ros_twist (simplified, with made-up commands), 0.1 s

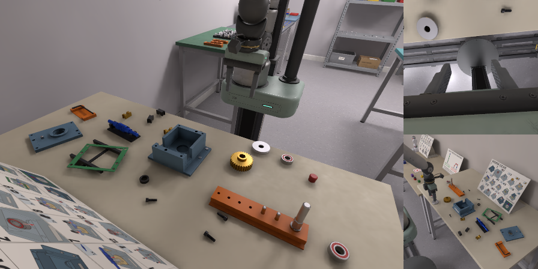R 319 48 155, 0 -1 -100, -1 -100 1, 67. Base. Camera 919 223 421, -72 -36 -59, -47 88 4

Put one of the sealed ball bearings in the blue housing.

twist: {linear: {x: 0.084, y: 0.235, z: -0.091}, angular: {x: 0.01, y: 0.02, z: 0.00}}
gripper: {position: 0.065}
cmd_vel: {linear: {x: 0.000, y: 0.000}, angular: {z: 0.00}}
